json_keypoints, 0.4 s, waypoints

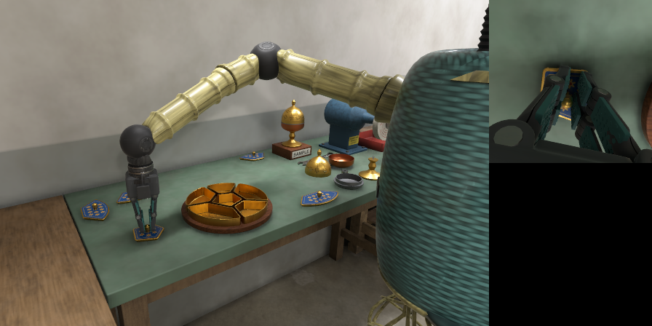R 774 77 29, 1 0 -100, -77 -64 -1, 13. Base. Camera 219 733 499, 35 -87 -34, -93 -37 -1
{"arm": {"points": [772.6, 76.2, 149.2, 786.5, 87.5, 29.4, 760.7, 66.1, 29.1]}, "base": [0.0, 0.0, 0.000]}

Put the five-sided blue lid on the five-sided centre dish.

{"arm": {"points": [761.1, 60.8, 185.8, 769.5, 68.1, 65.9, 754.8, 54.6, 65.7]}}
